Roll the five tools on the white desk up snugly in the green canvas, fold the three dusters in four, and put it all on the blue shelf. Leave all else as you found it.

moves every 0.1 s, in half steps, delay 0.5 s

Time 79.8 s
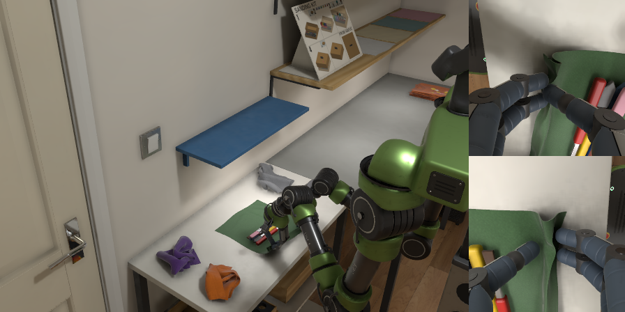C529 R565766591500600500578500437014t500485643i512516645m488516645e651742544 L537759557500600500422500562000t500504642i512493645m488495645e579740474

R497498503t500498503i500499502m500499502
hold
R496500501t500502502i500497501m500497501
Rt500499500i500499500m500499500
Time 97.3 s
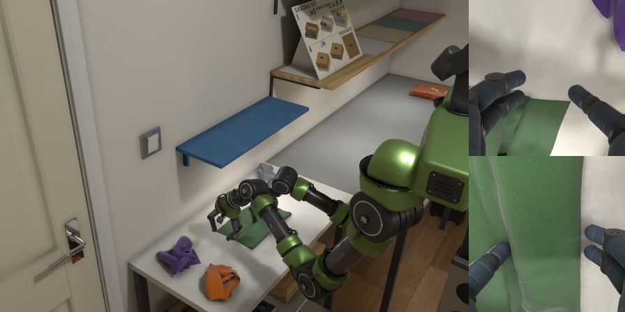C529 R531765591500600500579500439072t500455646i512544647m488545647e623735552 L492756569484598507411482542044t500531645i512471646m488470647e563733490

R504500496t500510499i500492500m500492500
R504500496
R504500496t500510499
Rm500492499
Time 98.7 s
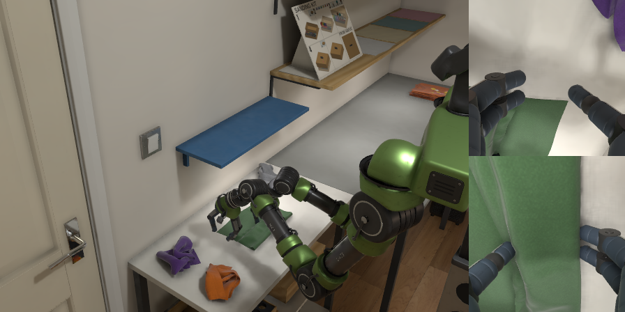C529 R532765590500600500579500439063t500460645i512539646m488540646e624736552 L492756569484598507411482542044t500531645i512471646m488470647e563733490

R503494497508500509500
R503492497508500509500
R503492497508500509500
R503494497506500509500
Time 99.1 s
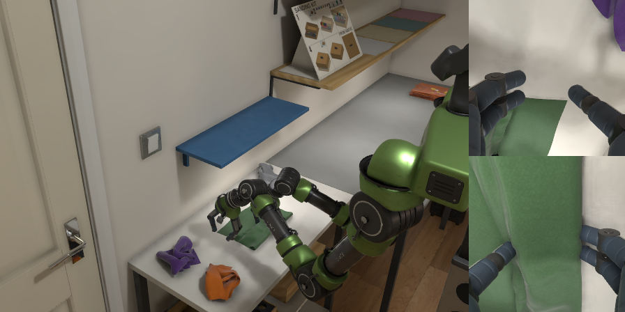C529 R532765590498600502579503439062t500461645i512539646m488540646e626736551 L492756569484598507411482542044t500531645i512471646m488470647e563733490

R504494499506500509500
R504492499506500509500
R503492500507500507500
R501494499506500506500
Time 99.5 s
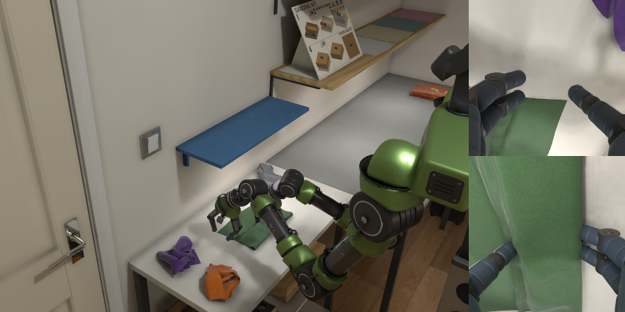C529 R533764590493600506579509439062t500461645i512540647m488540646e629737550 L492756569484598507411482542044t500531645i512471646m488470647e563733490

hold
hold
hold
hold
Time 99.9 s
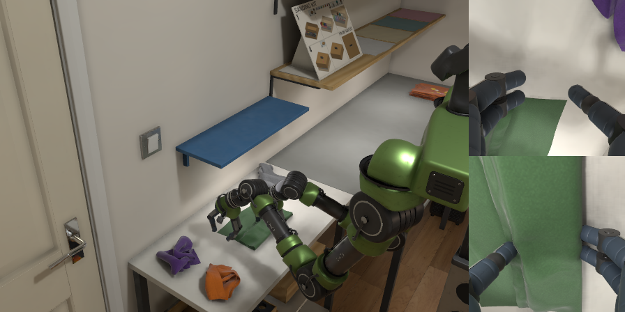C529 R533763590489599509578514439062t500461645i512540647m488540646e631738549 L492756569484598507411482542044t500531645i512471646m488470647e563733490

Rt500522495i500482497m500482497
Rt500530491i500476495m500476495
Rt500531491i500475495m500475495
hold
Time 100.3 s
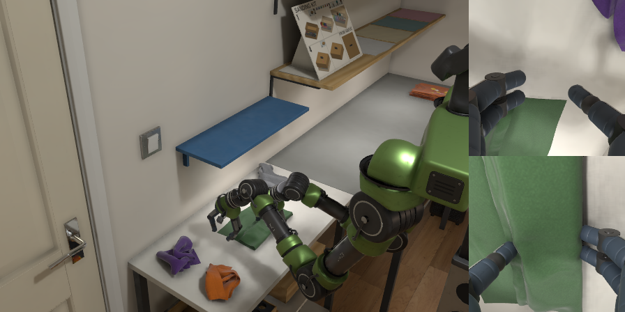C529 R533763590487599511578517440061t500461645i512540647m488540646e632739548 L492756569484598507411482542044t500531645i512471646m488470647e563733490

hold
Rm500474495
hold
hold
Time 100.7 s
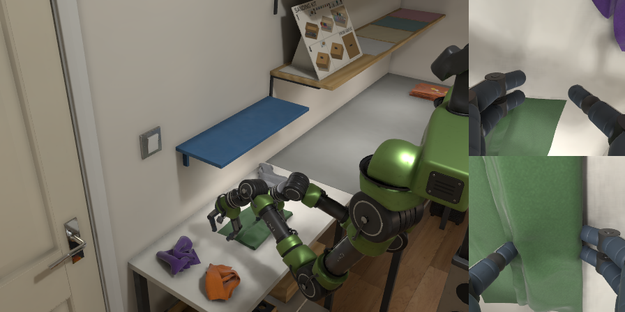C529 R533763590487599511578517440060t500462645i512540647m488540646e632739548 L492756569484598507411482542044t500531645i512471646m488470647e563733490

Rt500528492i500476495m500476495
hold
hold
hold
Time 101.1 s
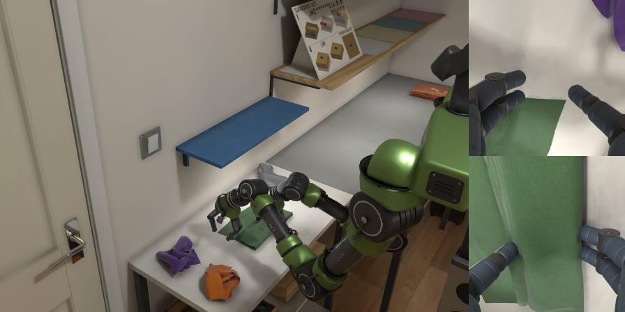C529 R532762590486598511578517440056t500465644i512538646m488538646e632738548 L492756569484598507411482542044t500531645i512471646m488470647e563733490

R504504499t500525493i500478496m500478496
R504504499500500500500t500522495i500481497m500481497
R503502500499500499500t500520496i500482497m500482497
Rt500519496i500483497m500483497
R501502499497500497500t500518496i500484497m500484497
R501500499t500517497m500485498
R501500499497500497500t500516497i500485498
R503498500
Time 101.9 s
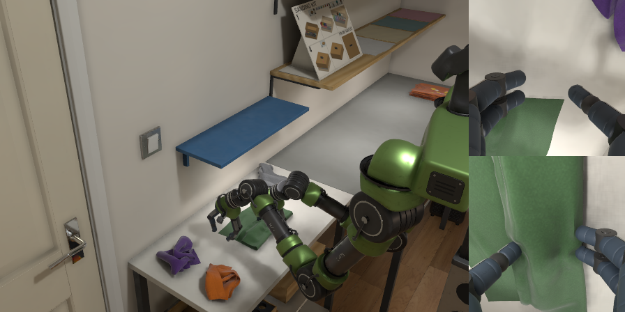C529 R533762590487599510578517440054t500466644i512537647m488537646e631738549 L492756569484598507411482542044t500531645i512471646m488470647e563733490

R503496500497500497500i500486498m500486498
Rt500516497
hold
hold
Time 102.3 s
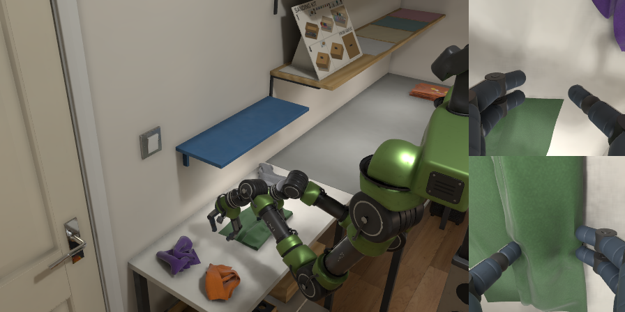C529 R533762590489599509578514440054t500466645i512537647m488537646e630738549 L492756569484598507411482542044t500531645i512471646m488470647e563733490

R501500499
hold
Rt500514497
Rt500510499i500491499m500491499
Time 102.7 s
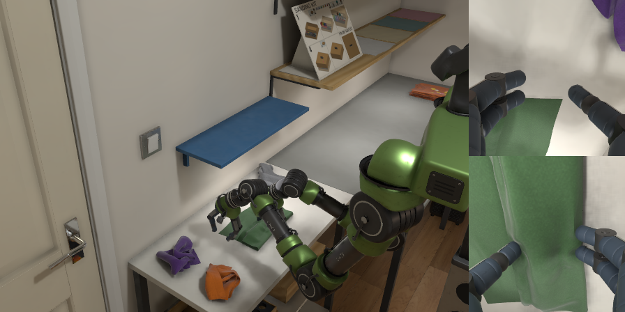C529 R533761590490599507579512439053t500466645i512537647m488536647e629738549 L492756569484598507411482542044t500531645i512471646m488470647e563733490

Rt500505499i500495499m500495499
Rt500505500
R504506496499500496500
R507504493496500493500
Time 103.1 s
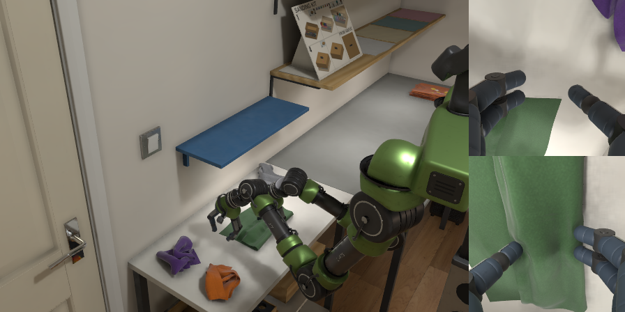C529 R533761590490599507579512439051t500467645i512535647m488535647e629738550 L493756569484598507411482542044t500531645i512471646m488470647e563733490

R510504490492500489500t500508499i500494499
R513504487488500484500m500494499
R516504488485500481500t500510498i500493499m500493499
R516504488483500480500
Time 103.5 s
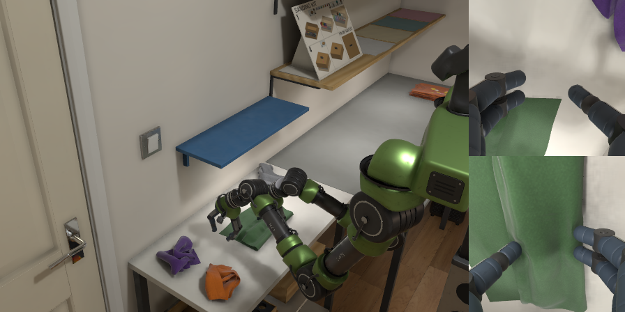C529 R533761590490599507579512439053t500465645i512535647m488535646e629738550 L492756569484598507411482542044t500531645i512471646m488470647e563733490

R517504486485500479500
R517504486485500479500
R517504483485500479500t500507499i500495499m500495499
R517504483483500480500
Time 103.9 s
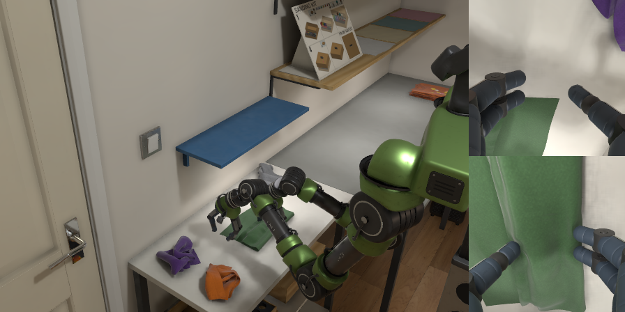C529 R534761589496600503579505439053t500465645i512535646m488535646e626737551 L492756569484598507411482542044t500531645i512471646m488470647e563733490

R517502483483500480500t500506500m500496500
R517502486483500480500i500496500m500496500
R514500489483500480500
R510498493483500480500i500495500m500495500
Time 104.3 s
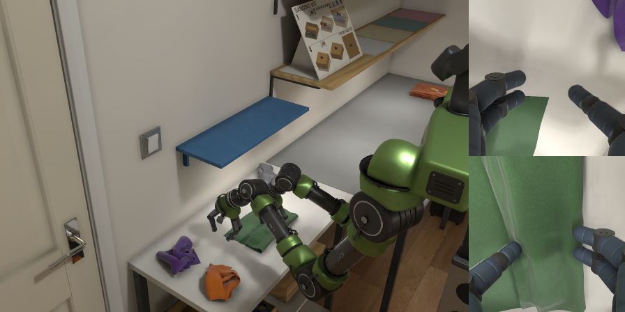C529 R536762587507600495579491439052t500466645i512535646m488535646e622735553 L492756569484598507411482542044t500531645i512471646m488470647e563733490

R503498497485500479500
R500496500485500479500t500505499i500495500m500495500
R499496501485500479500t500505499i500495499m500496499
R497494503485500481500t500506499i500495499m500495499
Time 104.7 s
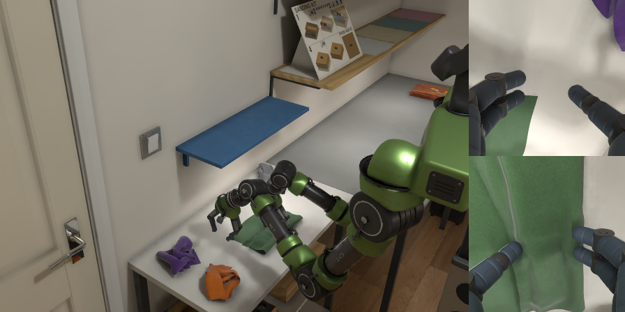C529 R539762584518597486577477440050t500467645i512534646m488534646e618733554 L492756569484598507411482542044t500531645i512471646m488470647e563733490

R499496501486500483500t500505499i500495499m500495499
R499496501489500489500t500498501i500500501m500500501
R500496500493500493500t500496501
hold
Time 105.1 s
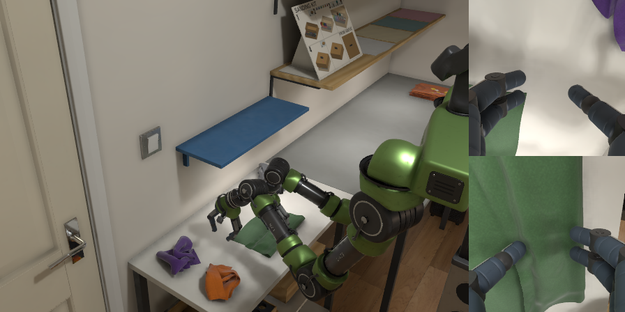C529 R540762584529593478573463443041t500471645i512530646m488530646e613730557 L492756569484598507411482542044t500531645i512471646m488470647e563733490

hold
hold
R501488501504500504500 L503498500
R501478504510502510500 L504498501
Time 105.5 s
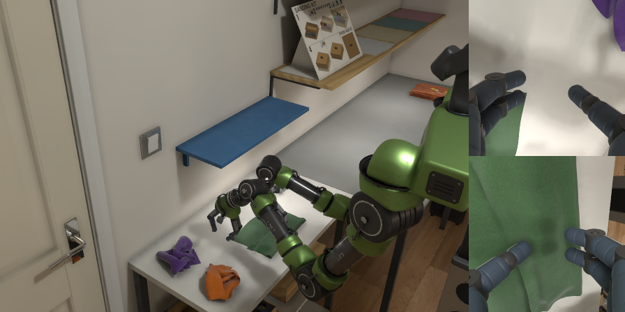C529 R539761584537588471570453446035t500474645i512526646m488526646e608727560 L492756569484598507411482542044t500531645i512471646m488470647e563733490

R503470509515506519500 L506498503
R504466516521508524500 L508498503
R507470527521514524500 L513498502500496497500
R506476538521520522500 L517498500499492496500
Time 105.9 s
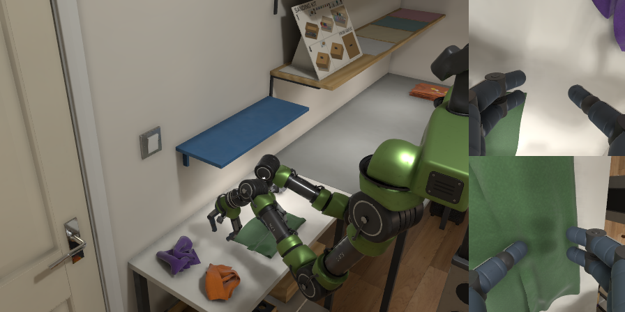C529 R539761584538588471569452446039t500471645i512528647m488528647e608726560 L492756569484598507411482542044t500531645i512471646m488470647e563733490

R509486552518526516500 L518498499499488493500
R510492562518528513500 L521498499497486491500
R512498569517530512500 L523498498497484491500
R513500571515530510500 L524498496496484490500t500499500m500501500
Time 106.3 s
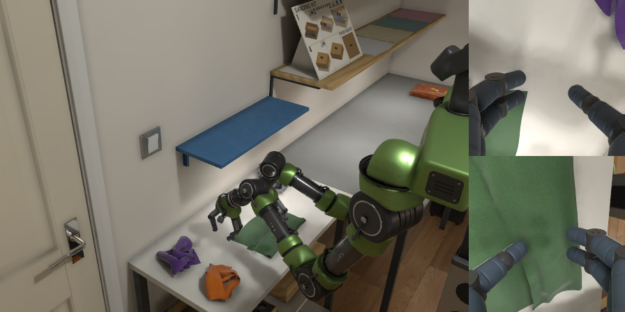C529 R539756586527594478572465440039t500471645i512528647m488528647e612729558 L493756569484598507411483542044t500531645i512471646m488470647e563733490

R514500572515530510500 L526496495496484490500i500501500
R513500574515530510500 L524496496496484490500i500500501
R513502574518530510500 L524496496499484490500i500501500
R513502574518530510500 L524498496499486490500t500499500m500501500
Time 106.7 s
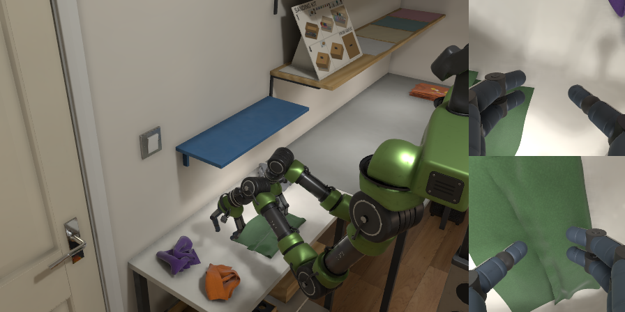C529 R540755595516597484565477427039t500471645i512528647m488528647e615731559 L496756569488599505408487536044t500531645i512471646m488470647e563732491

R512502569515530510500 L523498495497486489500
R510500565515530510500 L523498495496486490500
R510500560514526509500 L520498495497488491500
R509500550513520507500 L518498496497490494500
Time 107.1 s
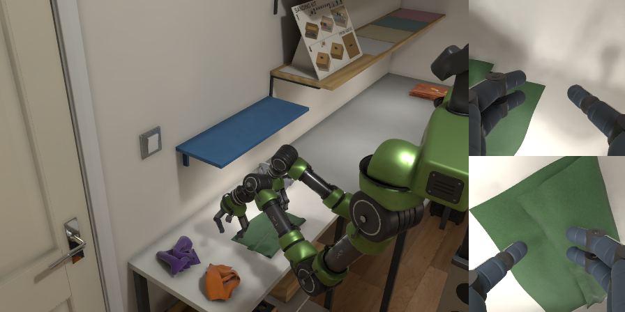C529 R542755607509599490553487416039t500471645i512528647m488528647e617731561 L500756569493600502404492528043t500530645i512471647m488471647e563732493

R507500533
L507498499499496499500
R501500504501502501500
hold
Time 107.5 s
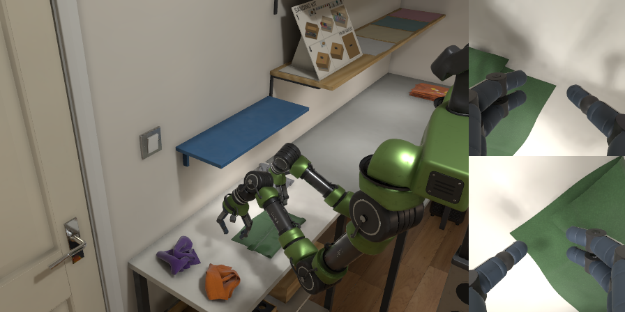C529 R543756618502600497539496408039t500471645i512528647m488528647e618731563 L504756568498600501402498521041t500529645i512471646m488472647e563731494

R501498499
hold
R501498499
R499502496500502500500 L501502501500496500500
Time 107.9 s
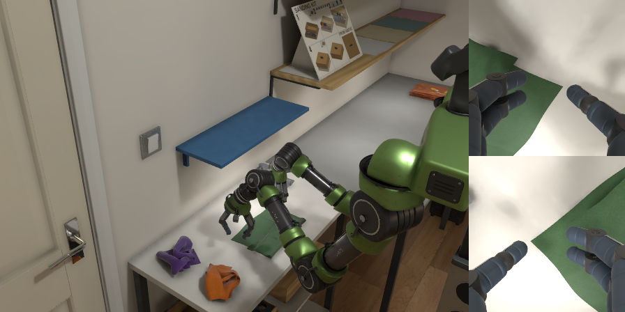C529 R544756622500600500534500406039t500471645i512528647m488528647e619731564 L505756568499600500402499518041t500529645i512471646m488472647e563731495

R494506494500506500500 L504506504500490500500t500499500m500501500
R492512491500510500500 L507512510500484500500i500501500
R490516490500512500500 L510516516500478500500
R489520486500514500500 L511520517500476500500
R489522486500514500500i500499500m500499500 L512522519500474500500m500501500
R487522487500516500500t500501500 L512522519500474500500i500501500
R487522487500514500500 L511522520501474501500
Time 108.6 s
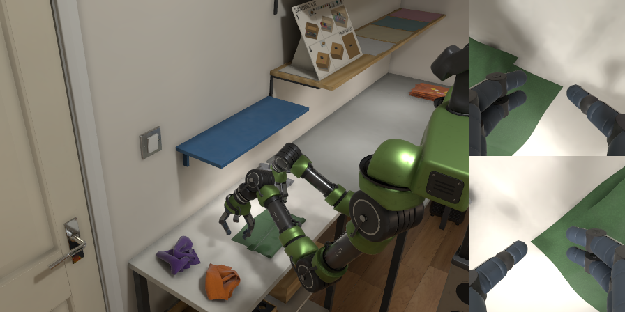C529 R543757622500600500533500406039t500471645i512528647m488528647e618731563 L505757569499600500401500515041t500529645i512471646m488472647e563731496

R489524489500512500500 L510524516501478501500
R493526490500508500500 L507526510
R496524493 L504524504500492500500
R499518496 L501518501
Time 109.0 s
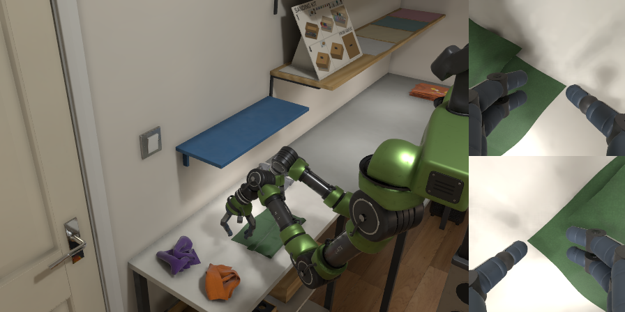C529 R541760620500600500526500403039t500471645i512527647m488527647e617731563 L507760572500600500400500502039t500529645i512472646m488473647e563729499

R500510497
R501504499 L501504499
hold
L501502499
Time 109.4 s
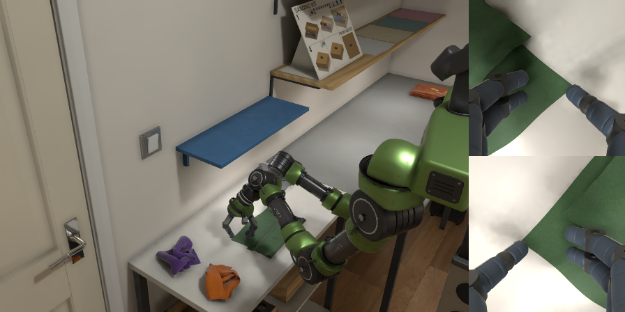C529 R540764619500600500520500402038t500472645i512527647m488527647e617731562 L508764574499600500400499491039t500529645i512473646m488473647e564728500

Rm500501500
Ri500501500 Lm500499500
Rt500499500i500499500m500499500 Lm500501500
R501502496t500504499i500497499m500496499 L503500500t500495499i500503499m500503499
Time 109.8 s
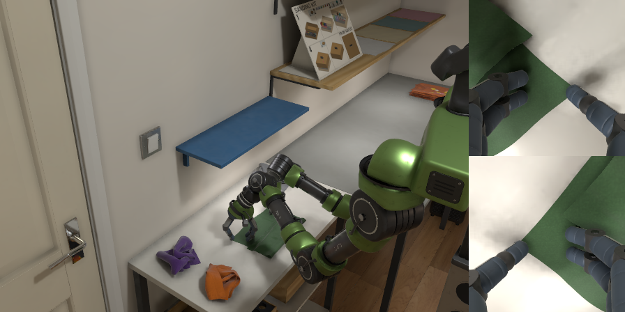C529 R539766619500600500519500402037t500472645i512527647m488527647e617731562 L508766574499600500400499490039t500529645i512473646m488473647e564728500

R503502494t500508498i500493498m500493498 L504500499t500491498i500506499m500507499
R503502492t500511497i500492498m500492498 L507500499t500489497i500508498m500509498
Rt500509498i500493499m500493499 L507500499t500491497i500508498m500508498
R503498492t500506499i500494499m500494499 L507500499t500493498i500507499m500508498
R503498492t500504500i500495500m500495500 L507498499t500495499m500505499
R503498492t500504500i500495500m500495500 L508498500t500496500i500504500m500504500
R503498492t500504500i500496500m500496500 L508498500t500502503i500500502m500499502
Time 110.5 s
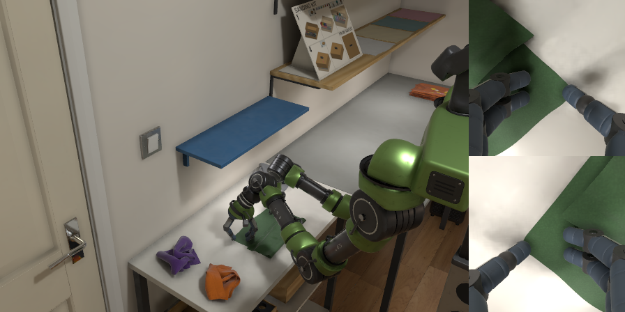C529 R540766618500600500519500402026t500478643i512522645m488522645e617731562 L509766574500600500400500490027t500521644i512478645m488478646e564728500

R503498492t500504499i500495499m500495499 L508498500t500505503i500498502m500497502
R503498492t500504499i500496499m500496499 L507498499t500504503i500499502m500498502
R502500493t500504499i500496499m500496499 L509500497t500501501
R502500493i500497500m500497500 L509500497t500495498i500503499m500503499
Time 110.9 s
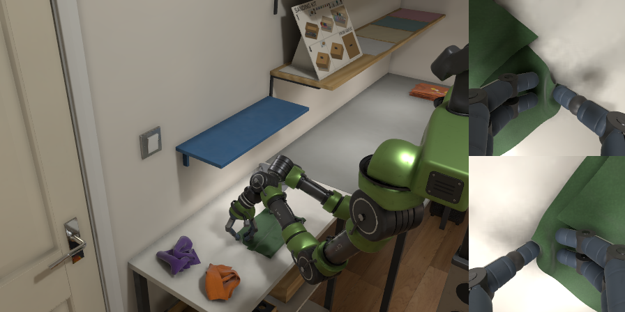C529 R540766617500600500519500402014t500485643i512516645m488516645e618731561 L509766574499600500400499490013t500514642i512484644m488485644e564729500

R502500493i500497500m500497500 L510500499t500490497i500507498m500507498
R503498492t500502500 L508500500t500490497m500508498
R503498492t500502500i500497500m500497500 L508498500
R503498492t500502500 L507498499t500496499i500504499m500505499
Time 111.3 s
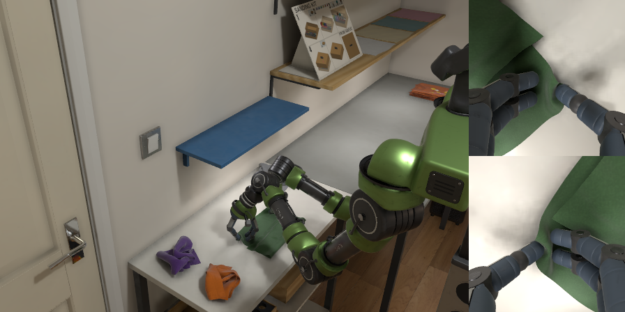C529 R540766616500600500519500402004t500490642i512511644m488511644e618732560 L510766575499600500400499490018t500518645i512484646m488483646e565729500

Rt500502500m500498500 Lt500497499i500504499m500504499
Rt500503500i500498500m500498500 Lt500507503i500496502m500495502
R500498497i500498500m500498500 Lt500503502i500498501m500498501
Ri500497500m500497500 Lt500498500i500501500m500501500
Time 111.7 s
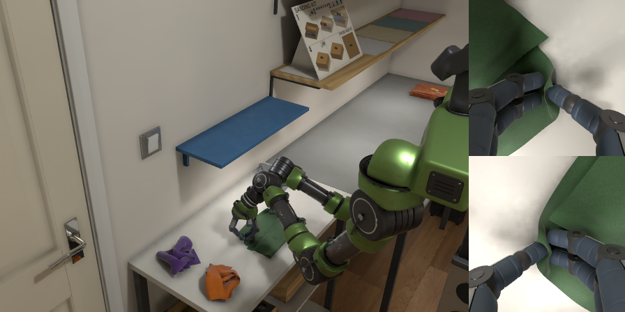C529 R540766615500600500519500402000t500492641i512508644m488508644e618732560 L512766575499600500400499490001t500508642i512490645m488490644e565729500

R500498497t500503499i500497499m500497499 Lt500493497i500505498m500505498
Ri500496499m500496499 L501498499
Rt500504499 Lt500496498i500504499m500504499
Lt500497499
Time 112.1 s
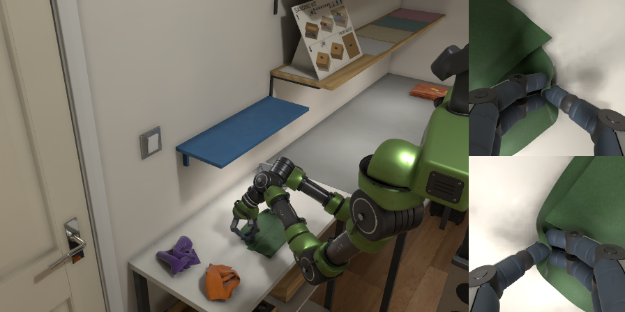C529 R540766615500600500519500402000t500494642i512507644m488507644e618732560 L512766575499600500400499490004t500511644i512489645m488490645e565729500

hold
Ri500496499 Li500503499
Rt500504498m500496498 L501500499t500496499
Lm500504499
Rt500505498
Li500504499
R503496497500498500500i500496498 L503496497t500495498
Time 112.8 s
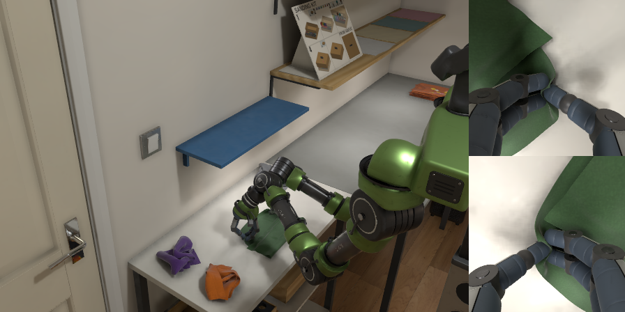C529 R540766614500600500519500402000t500494642i512506645m488506645e618732560 L512766575499600500400499490000t500506643i512493644m488493645e566729500

R504492496500494500500 L506490494500504500500
R509486494500488500500 L509482492500510500500m500505498
R510480493501482501500 L511476489500516500500
R513476493501478501500 L513472487500518500500
R514474492501476501500 L516472485500520500500
R516476490500476500500 L517472483500520500500
R517478489500478500500 L517472483500520500500
R519478488500478500500 L520472483500518500500
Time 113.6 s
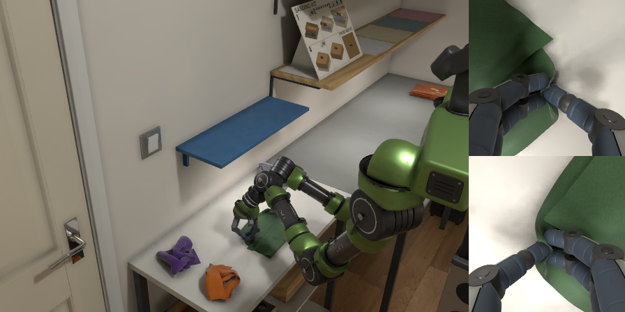C529 R541765614500600500523499403000t500494643i512506645m488506645e619733559 L513765574499600500400499493000t500506643i512493645m488493645e566730499

R519478485500480500500 L522476482500518500500
R521478485500480500500 L523476481500518500500
R522478482500480500500 L524476482500518500500
R521478485500480500500 L523476483500518500500
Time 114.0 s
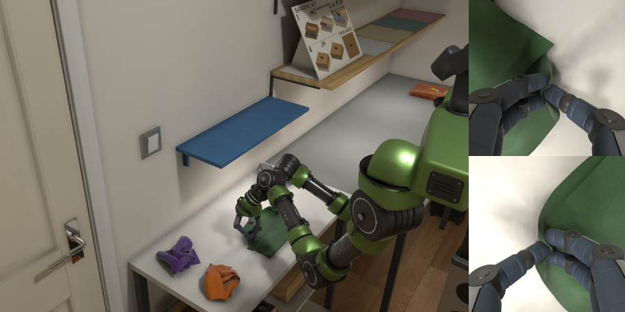C529 R543761613500600500535500406000t500494643i512506645m488506645e622734558 L515760572499600500400499503000t500506643i512493645m488493645e567731496

R521478485500482500500 L523476483500516500500
R521476485499484499500 L521474485500514500500
R520474486500484500500 L521472485500514500500
R520472486500486500500 L520474486500512500500
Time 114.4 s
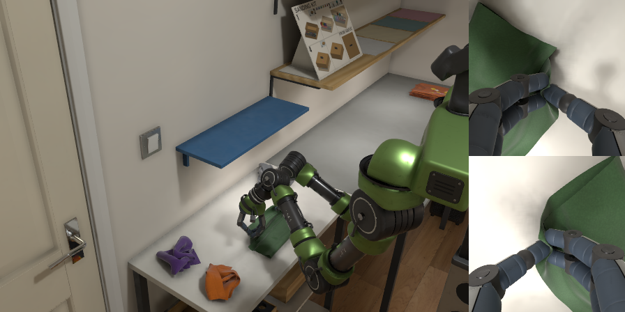C529 R546758611500600500545500411000t500494643i512506645m488506645e625735557 L518757570499600500401499513000t500506643i512493645m488493645e569733493

R519474488500486500500 L519474485499512499500
R516474488500488500500 L516476488500510500500
R514478489500490500500 L514478489500508500500
R511482492 L511482492
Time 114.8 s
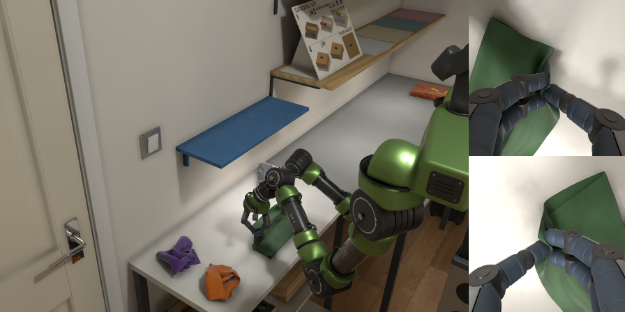C529 R549755609500600500554500416000t500494643i512506645m488506645e627736556 L522753567499600500402499522000t500506643i512493645m488493645e570734491

R509488494500496500500
R504494496
hold
hold
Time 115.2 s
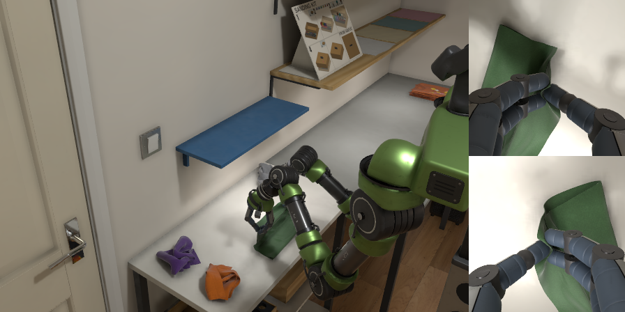C529 R552751607500600500560500420000t500494643i512506645m488506645e629737556 L525749566499600500404499528000t500506643i512493645m488493645e571735490

hold
R503490497 L501490496
R503482497 L504482496
R504476496 L504476496
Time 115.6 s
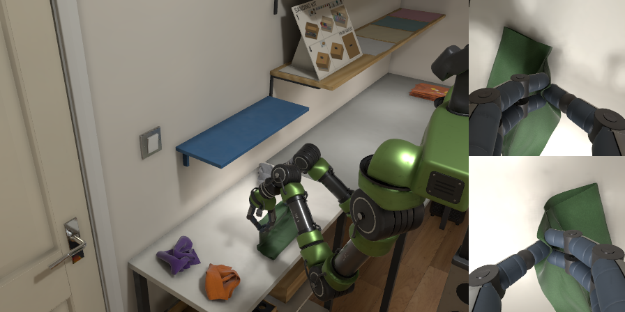C529 R553749606500600500561500421000t500494643i512506645m488506645e629737556 L526748565499600500404499529000t500506643i512493645m488493645e571735490

R504474496 L504476496
L504482496
hold
hold
hold
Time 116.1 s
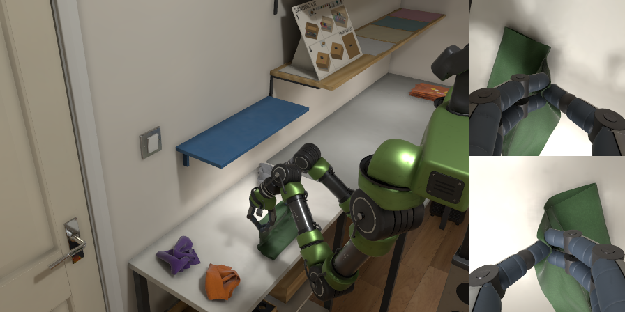C529 R553748606500600500562500421000t500494643i512506645m488506645e628737556 L526746565499600500404499529000t500506643i512493645m488493645e571734491

hold
hold
R499498499 L499498499
R493502504504502501500 L491502506503502503500
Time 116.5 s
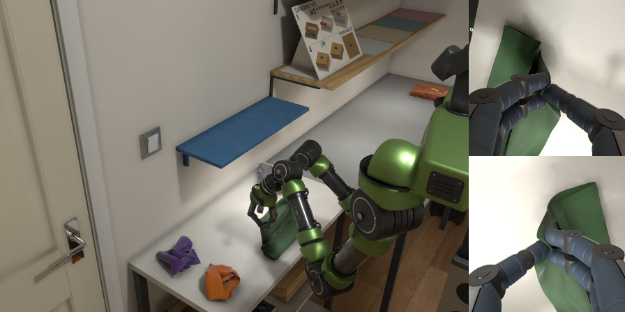C529 R553745606500600500562500421000t500494643i512506645m488506645e628736557 L526744564499600500404499529000t500506643i512493645m488493645e571734492

R484506512507504504500 L481508512503504506500
R474512519510504507500 L474514519504506513500
R468516525514506509500 L468518525505506517500
R464520526515506510500 L464522529507508518500
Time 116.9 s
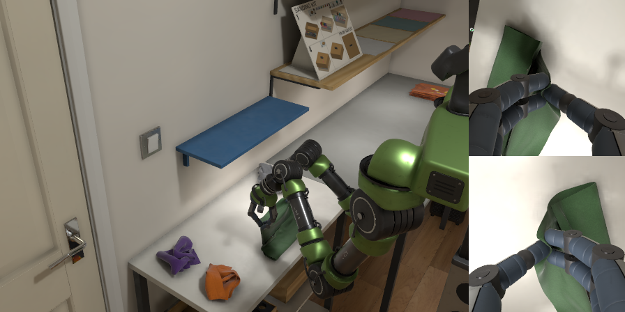C529 R553745606500600500562500421000t500494643i512506645m488506645e628736557 L526744564499600500404499529000t500506643i512493645m488493645e571734492

R463524528515506510500 L461526529507506518500
R464528526511504509500 L461530529
R466532528 L461532529
R466534528 L461534529
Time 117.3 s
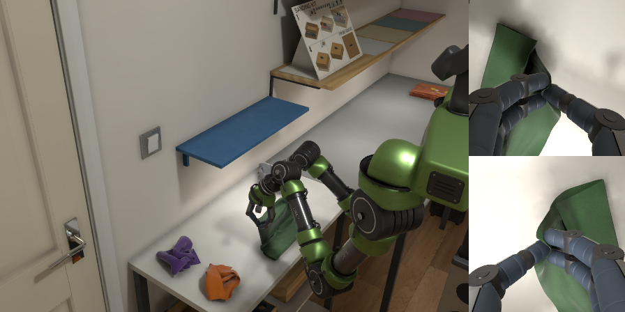C529 R551747608498600503560504420000t500494643i512506645m488506645e627736556 L523745567496600501405496531000t500506643i512493645m488493645e571734492

R467534526 L461536529501502501500
R467534526m500495498 L461536529
R468534525 L461536529
R466530525 L461534529
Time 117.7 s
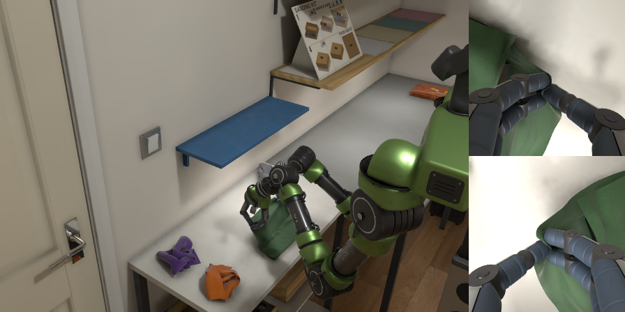C529 R545751613493599510557512419000t500494643i512506645m488506645e627736556 L517749571487599504407487534000t500506643i512493645m488493645e571734492

R464526526 L460528530
R463520528 L458522535
R463514531 L457516536
R461508532 L454512536
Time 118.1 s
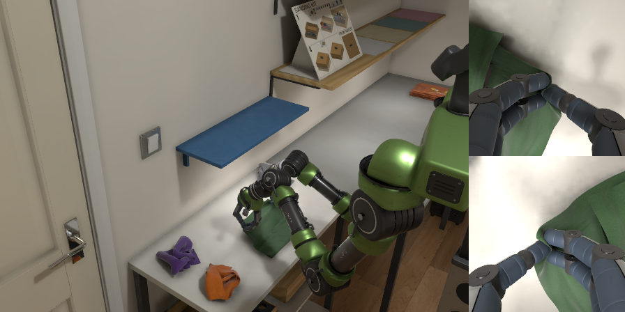C529 R539756617493599511557513419000t500494643i512506645m488506645e624735558 L511755576487599505407486534000t500506643i512493645m488493645e568732494

R461504532 L456508535
R464498526 L461500529
R473492521 L470492524
R486482508501500501500 L483482511
